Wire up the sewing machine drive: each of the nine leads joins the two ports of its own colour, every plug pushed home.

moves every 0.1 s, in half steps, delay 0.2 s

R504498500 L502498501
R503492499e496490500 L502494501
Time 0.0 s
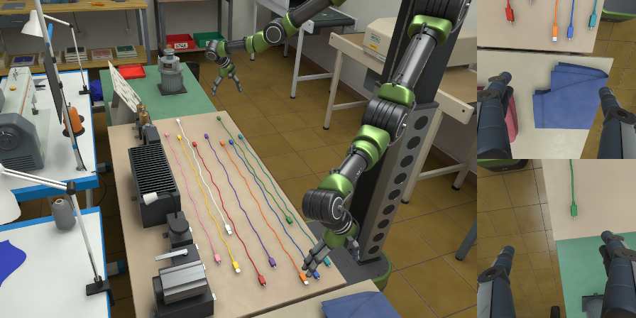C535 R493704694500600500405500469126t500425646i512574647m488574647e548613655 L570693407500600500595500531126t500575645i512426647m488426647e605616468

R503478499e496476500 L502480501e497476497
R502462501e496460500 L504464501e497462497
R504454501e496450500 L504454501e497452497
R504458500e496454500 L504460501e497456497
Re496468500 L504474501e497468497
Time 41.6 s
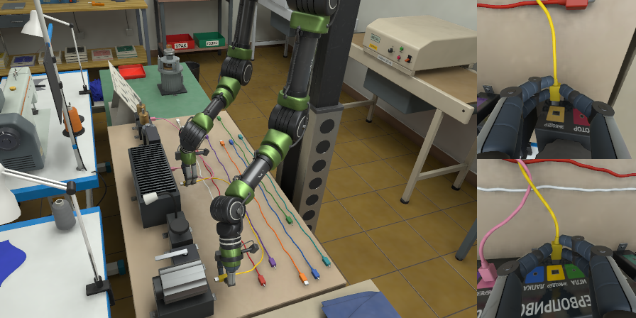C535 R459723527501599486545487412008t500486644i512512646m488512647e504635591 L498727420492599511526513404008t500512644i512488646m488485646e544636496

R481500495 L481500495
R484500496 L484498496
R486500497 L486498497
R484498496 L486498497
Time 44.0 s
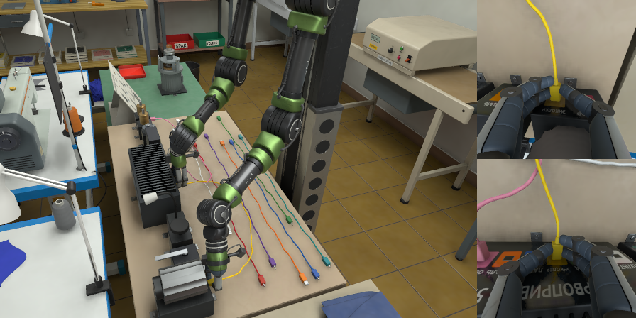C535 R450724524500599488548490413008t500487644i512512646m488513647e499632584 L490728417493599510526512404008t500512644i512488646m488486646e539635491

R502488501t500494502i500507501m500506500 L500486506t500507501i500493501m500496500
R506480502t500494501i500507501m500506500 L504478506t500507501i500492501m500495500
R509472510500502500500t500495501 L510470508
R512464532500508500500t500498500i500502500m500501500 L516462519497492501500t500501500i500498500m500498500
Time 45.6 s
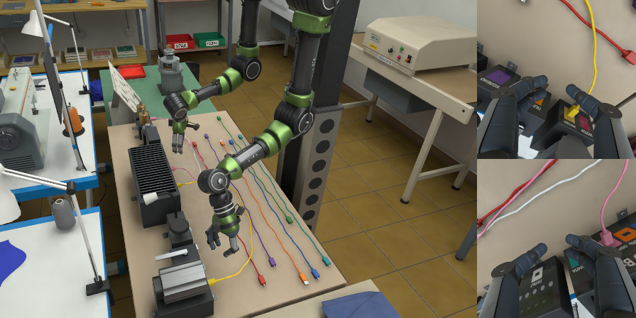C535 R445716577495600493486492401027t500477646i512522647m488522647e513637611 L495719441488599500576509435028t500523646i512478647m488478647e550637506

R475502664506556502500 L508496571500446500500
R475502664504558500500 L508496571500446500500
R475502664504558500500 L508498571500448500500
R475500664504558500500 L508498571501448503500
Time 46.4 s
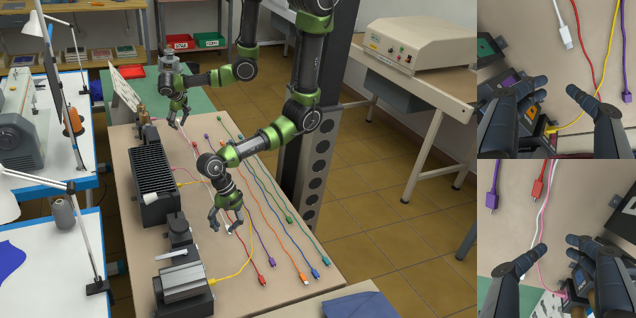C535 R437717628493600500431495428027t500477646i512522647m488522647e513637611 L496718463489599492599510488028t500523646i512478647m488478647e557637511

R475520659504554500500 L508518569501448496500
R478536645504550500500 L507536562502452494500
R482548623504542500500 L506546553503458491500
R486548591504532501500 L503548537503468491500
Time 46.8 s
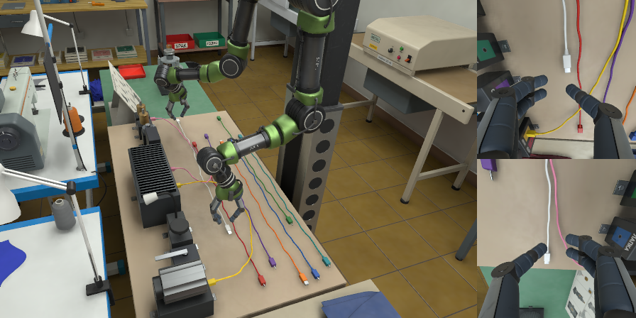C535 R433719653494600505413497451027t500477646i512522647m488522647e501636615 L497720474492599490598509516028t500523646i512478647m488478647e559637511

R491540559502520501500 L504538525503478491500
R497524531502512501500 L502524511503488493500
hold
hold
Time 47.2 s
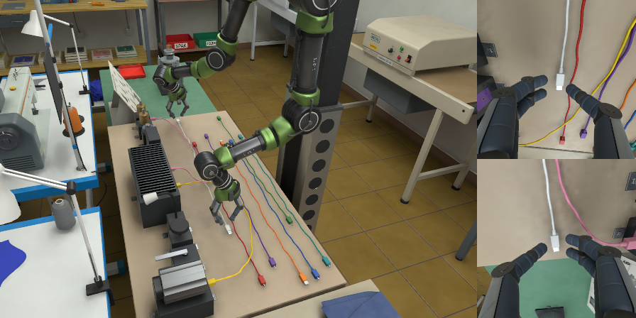C535 R430727668495600507406497467027t500477646i512522647m488522647e488633624 L498726481499599490594504533028t500523646i512478647m488478647e556637509

hold
hold
hold
hold
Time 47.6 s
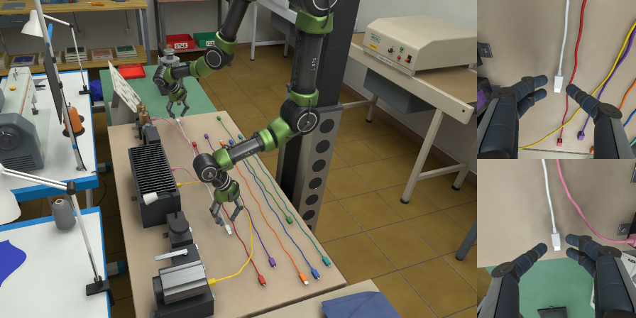C535 R430727669495600507405497468027t500477646i512522647m488522647e486632625 L498727481501600491594502535028t500523646i512478647m488478647e555637509

L502500501
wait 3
R503504497500498500500 L504508500
R504514495500496500500 L504518500501500503500
R505530493 L506534500
R505542493500496500500t500505500i500495500m500496500 L506544500t500495500i500504500m500504500
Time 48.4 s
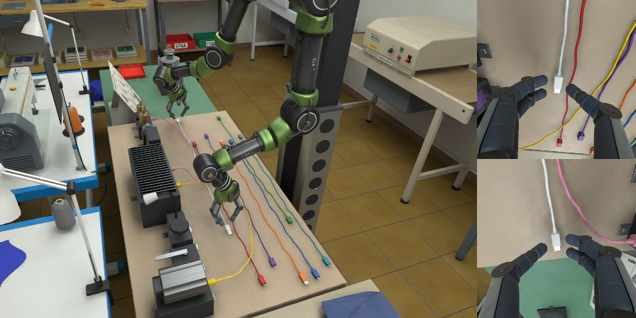C535 R430728669495600507405497468027t500477646i512522647m488522647e485632625 L498728481501600491594502535028t500523646i512478647m488478647e555637509

R504540495500496500500t500506500m500495500 L506542500i500505500m500505500
R501532498t500506500i500494500m500495500 L504534501t500495500i500505500m500505500
R503520499t500506500i500494500m500495500 L504520501t500495500i500505500m500505500
R503510499t500506500i500494500m500495500 L502512501t500495500i500505500m500505500
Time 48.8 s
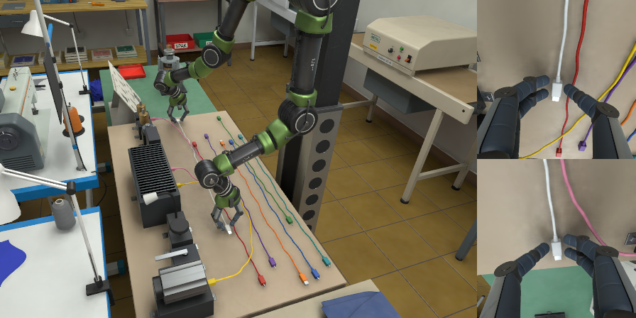C535 R431734668495600507406498466019t500482646i512518647m488518647e483631626 L499734481500600491594503535020t500519646i512482647m488482647e553637508

Rt500506500i500494500m500495500 Lt500495500i500505500m500505500
R503504499t500500499i500494500m500500499 Lt500499500i500505500m500501500
R501504498t500499499i500497499m500500499 Li500505500
Rt500506497i500496498m500495498 Lt500501500i500506500
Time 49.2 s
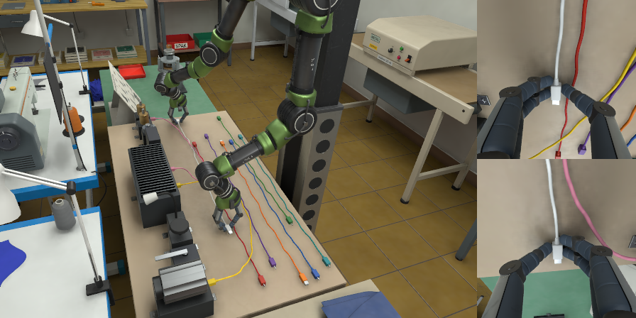C535 R431735668495600507406498466011t500486646i512513647m488515647e481630627 L499736481500600491594503535012t500515646i512487647m488485647e552637508

Rt500512496i500495498m500492498
Rt500514495i500493497m500490497 L503506499i500506500
R504498500i500492497 L504504500t500497499i500502499m500502499
R504492500 L504498500t500493498i500505498m500505499
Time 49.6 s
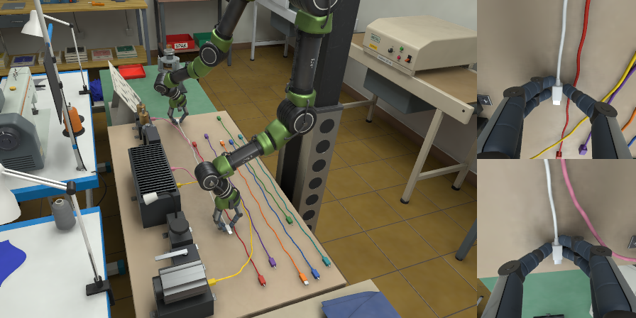C535 R430736668495600507406497465009t500487645i512511646m488515647e480629627 L498735481500600491594503535013t500518646i512490647m488485647e552637508

R503482499 L504488500t500489496i500507496m500508497
R503472499 L504476500t500489496i500509496m500508497
R502464501 L504466500t500489496m500508497
R504462500 L504464500
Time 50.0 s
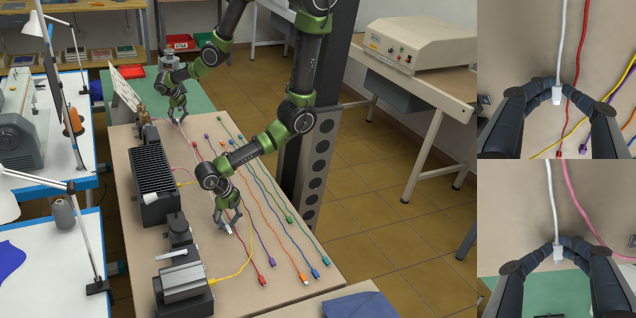C535 R430734668495600507406498465008t500488645i512511646m488515647e481630627 L498735481500600491594503535009t500515645i512491647m488487646e552637508

R504470500 L504472500
hold
L500492500
hold
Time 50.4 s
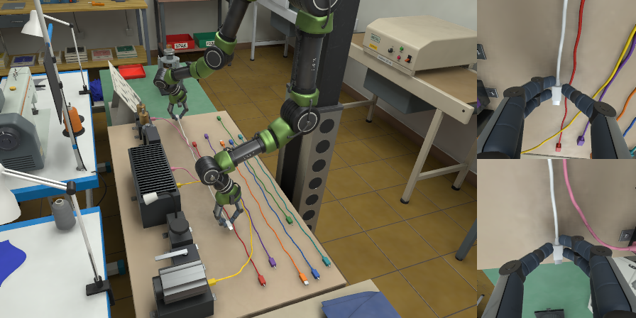C535 R431729668495600507406497466008t500488645i512511646m488515647e485632625 L499730481500600491594503535009t500515645i512491647m488487646e555637509

R500498500
hold
hold
hold
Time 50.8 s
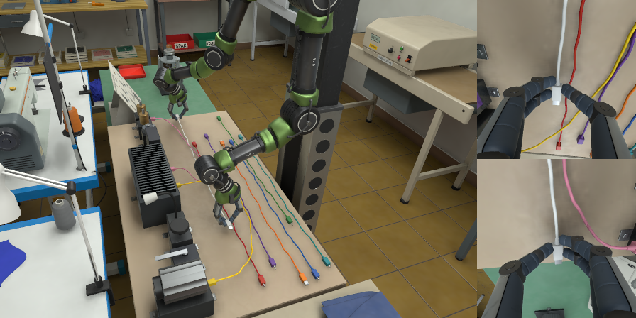C535 R431729668495600507406498465008t500488645i512511646m488515647e486632625 L499729481500600491594503535009t500515645i512491647m488487646e555637509

L503502497
hold
hold
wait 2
R509488499500496500500t500516493i500487495m500486495 L509488499500506504500t500484493i500513494m500512495
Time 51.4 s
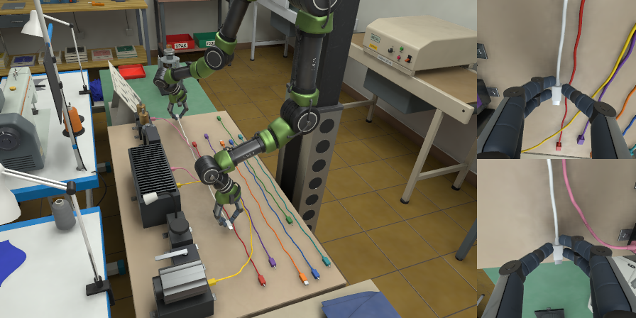C535 R431729668495600507406498465008t500488645i512511646m488515647e486632625 L499730481500600491594503535009t500515645i512491647m488487646e555637509

R516474497498488499500t500521490i500484493m500482493 L517474500500514506500t500480490i500516492m500515493
R534448494497476501500 L533448504500528511500i500517492m500516493
R550422491496464500500 L548422509499540515500
R569394487496452500500 L564396511498552516500
R580376485494442500500 L574378513497562514500
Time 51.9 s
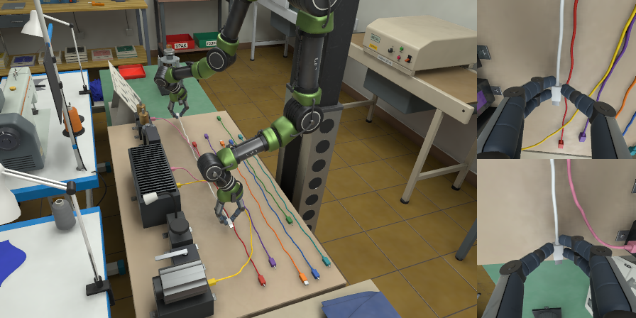C535 R432726667495600506408498461007t500489645i512511646m488515647e490633623 L500726481497600491596506529008t500514644i512491646m488487646e560637511

R588374481494436500500 L580374515496568511500
R589384480494432500500 L578384514497570507500
R583412473494430498500 L568412512496570505500
R569440464494428498500 L551440512497570501500
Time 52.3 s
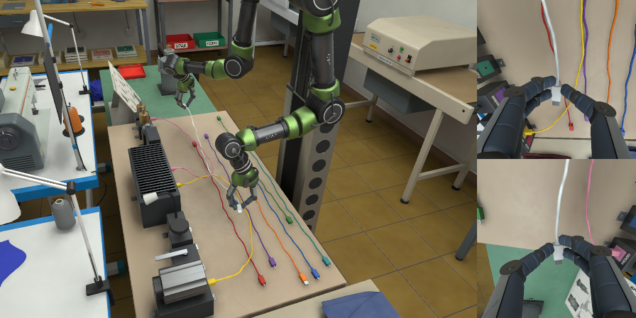C535 R443709665493600501423495437007t500489645i512511646m488515647e509637614 L510709483486599493599514499008t500514644i512491646m488487646e579633518

R548472439494428498500 L518468520498570499500
R525494411494428500500 L482486525498570499500
R499514382494432500500 L443500532498568499500
R478530364493436502500 L414510536499564497500
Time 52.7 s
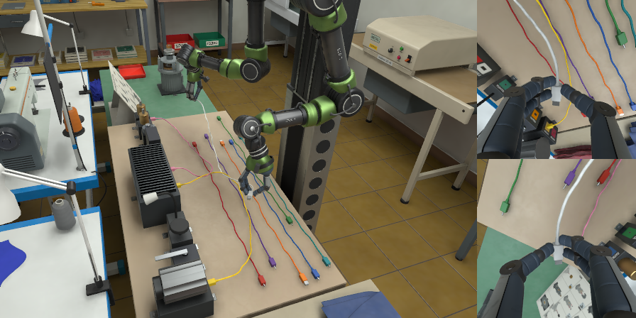C535 R454698660494600495452493413007t500489645i512511646m488515647e524637606 L519698486482598498591516462008t500514644i512491646m488487646e592627522

R464546356493440502500 L394522538501558498500
R456558355493444502500 L388536537501554496500
R452566359493446502500 L385548534501552498500
R450570360493448502500 L385558534501552498500
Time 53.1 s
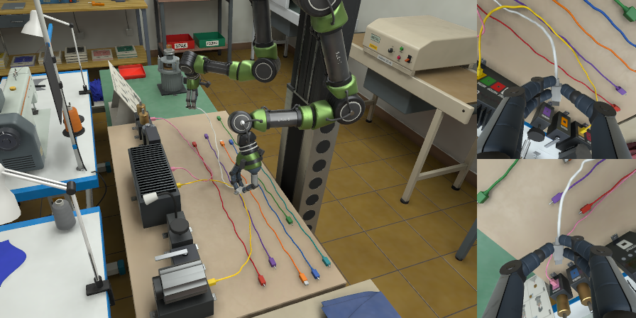C535 R453701640497600491485490402007t500489645i512511646m488515647e534635606 L508699491484599503572514433008t500514644i512491646m488487646e589630512

R450572360492448504500 L385566534503552499500
R452572360492448504500 L388570533503550499500
R454570370492452504500 L398572528503546499500
R461568385495460502500 L412570525503540499500
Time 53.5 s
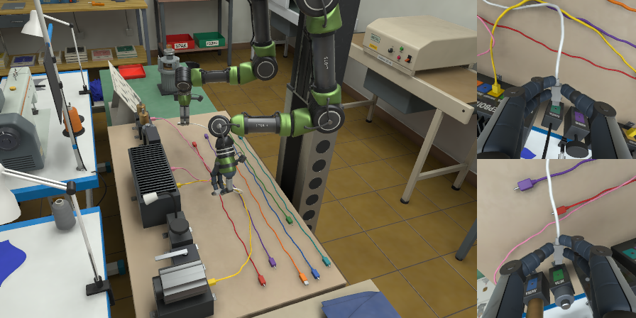C535 R445711618500599488514488402007t500489645i512511646m488515647e532636612 L490707496487599508551514415008t500514644i512491646m488487646e573635508

R472558415495470502500 L435558519503530499500
R482544444 L459544513503518499500
R493526472497490501500 L480526508
L494514504500504500500
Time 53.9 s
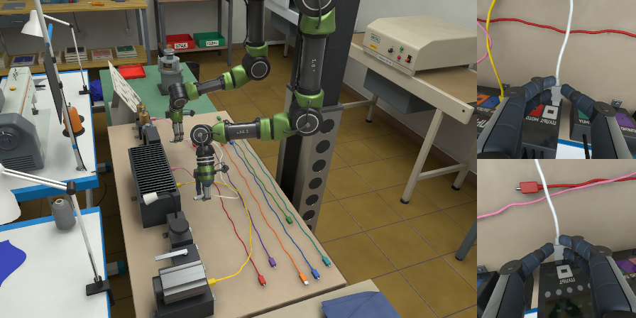C535 R438722600502599485537486408007t500489645i512511646m488515647e523637614 L475718500491599512531514406008t500514644i512491646m488487646e558637507

L499504502
hold
hold
hold
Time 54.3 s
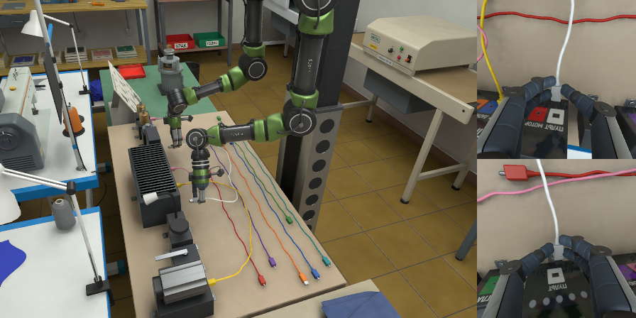C535 R437725596502599485541485410007t500489645i512511646m488515647e521637613 L472722501492599513527515405008t500514644i512491646m488487646e554637507

hold
R496500500 L498500499
R490502498 L493502497500498500500
R476504495500502500500 L478504492499498497500
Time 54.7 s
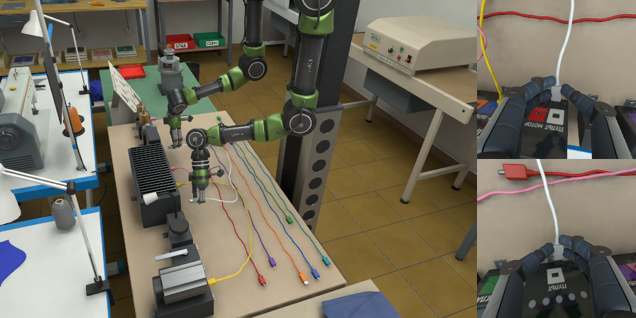C535 R437726596502599484541485410007t500489645i512511646m488515647e521637613 L472722501492599513527515405008t500514644i512491646m488487646e554637507

R464508493501504498500 L466508489500496496500
R462508492 L462508488500496496500
R464506493 L466506489500496496500
R472502494 L473502492
